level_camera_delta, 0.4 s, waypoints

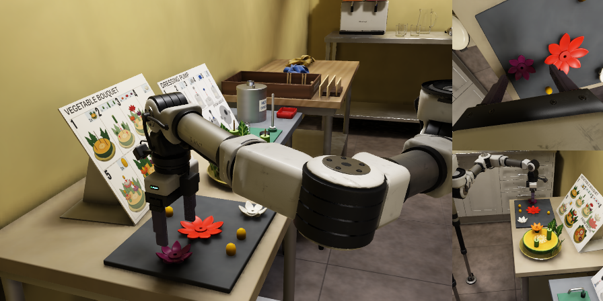R -103 419 735, 0 100 2, 45 -2 89, 86. Base. Camera 494, -1 34 94, 100 2 0

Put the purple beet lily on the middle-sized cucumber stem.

R493516484500499500500 B500500500
